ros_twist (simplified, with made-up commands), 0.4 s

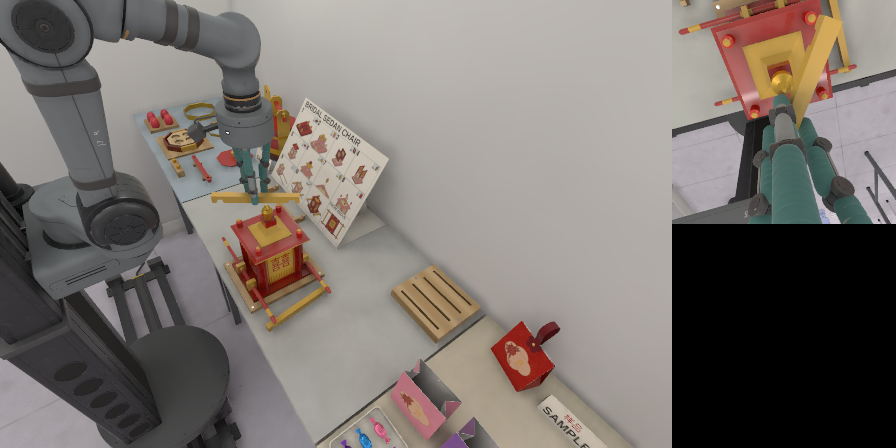R 372 -147 1030, -1 -1 -100, 44 -90 0, 23. Base. Camera 146 -699 1505, 46 55 -70, 80 -60 5

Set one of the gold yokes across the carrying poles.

twist: {linear: {x: 0.032, y: 0.168, z: 0.000}, angular: {x: 0.01, y: -0.01, z: 0.73}}
gripper: {position: 0.019}
cmd_vel: {linear: {x: 0.000, y: 0.000}, angular: {z: 0.000}}
